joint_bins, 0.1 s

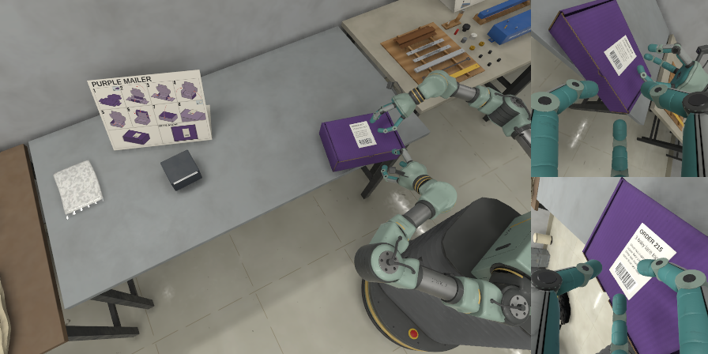R joints 85 34 -73 73 -91 69 -52, 669 -84 954, 30 71 -64, -26 -59 -77, 47, tips 0 -31 147, 27 16 147, -27 16 147. L joints 109 37 -95 135 -153 81 59, 506 44 1014, 72 -39 -57, 51 -27 82, 55, tips 0 36 146, 31 -18 146, -31 -18 146. Torso joints 248. Base. Camera 412 723 1978, 32 -29 -90, -66 -75 0

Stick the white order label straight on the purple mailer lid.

125 126 128 125 128 125 127 84 128 128 128 128 128 128 128 128 128 128 128 128 128 128 128 128 100 128 128 128 128 128 128 128 128 128 128 128 128 128
